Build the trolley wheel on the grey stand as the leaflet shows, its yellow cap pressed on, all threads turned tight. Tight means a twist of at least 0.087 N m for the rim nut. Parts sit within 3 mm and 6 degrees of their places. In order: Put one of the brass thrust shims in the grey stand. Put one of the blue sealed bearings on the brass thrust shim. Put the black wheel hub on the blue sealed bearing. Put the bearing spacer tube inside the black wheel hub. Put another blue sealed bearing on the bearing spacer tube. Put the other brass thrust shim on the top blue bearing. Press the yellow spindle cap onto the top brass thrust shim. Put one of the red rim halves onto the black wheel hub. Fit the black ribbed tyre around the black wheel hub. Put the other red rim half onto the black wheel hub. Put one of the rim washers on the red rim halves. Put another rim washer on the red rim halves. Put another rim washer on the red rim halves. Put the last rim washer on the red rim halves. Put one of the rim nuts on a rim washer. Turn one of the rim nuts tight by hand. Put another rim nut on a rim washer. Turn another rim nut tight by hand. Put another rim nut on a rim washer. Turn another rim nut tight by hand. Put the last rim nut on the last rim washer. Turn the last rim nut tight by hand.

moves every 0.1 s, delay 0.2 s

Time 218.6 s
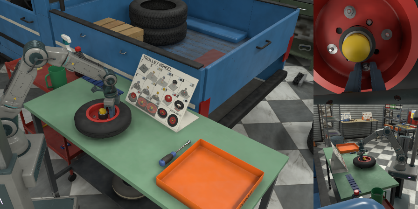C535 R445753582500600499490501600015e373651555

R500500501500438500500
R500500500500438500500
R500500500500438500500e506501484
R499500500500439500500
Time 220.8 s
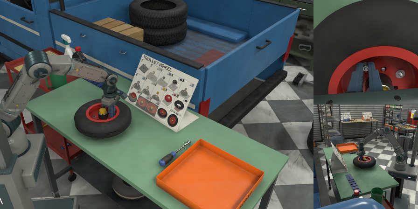C535 R445753582500600499458499409009e380654539

R500499500500560500500
R500499500500562500500
R500499500500562500500
R500500500500562500500e495498512
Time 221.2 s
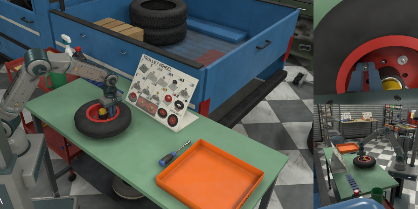C535 R445753582500600500408500462009e378652545

R500500500500562500500
R500500499500562500500
R500499499499562500500
R500500499499562500500
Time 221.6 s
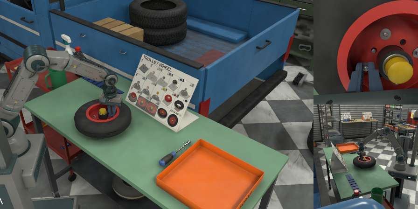C535 R445753582500600500407500536009e375651550

R500500499500562500500
R500500499500562500500e497499510
R500500499500561500500
R500500499500561500500
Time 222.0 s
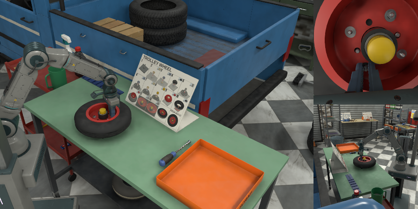C535 R445753582500600499468500595009e373651555

R500499499500562500500
R500499499500563500500
R500500499500562500500
R500500499500562500500e497501511
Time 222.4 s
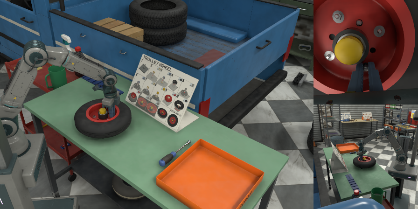C535 R445753582500600500552501586009e371651561

R500500499499562500500
R500500499499562500500
R500500499500562500500
R500500499500562500500
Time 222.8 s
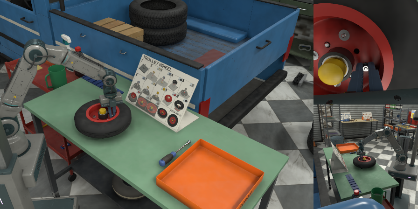C535 R445753583499600499599501515009e370651566

R500500499500562500500
R500500499499558500500e497503512
R500499499499538500500
R500499499500516500510
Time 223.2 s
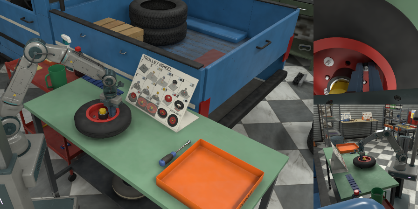C535 R445753583499600500576500435009e368652572

R500499499500503500506
hold
hold
R500501501500495500500
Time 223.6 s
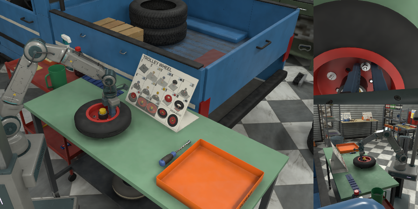C535 R445752582499600500558500418015e368652572

R500500501500475500500
R500499500500453500500
R500499500500441500500
R500500500500438500500
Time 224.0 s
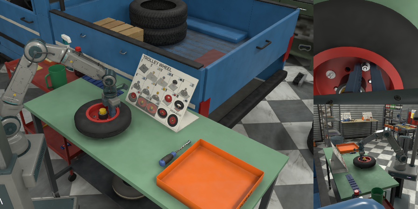C535 R445753582499600499575500433015e369652570

R500500500500438500500
R500500500500438500500
R500500500500438500500e505498484
R500500500500438500500
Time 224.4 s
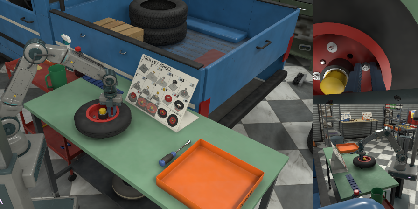C535 R445752582500600499599501514015e370651565

R500499500500438500500
R500500500500438500500
R500500501500438500500
R500500500500438501500
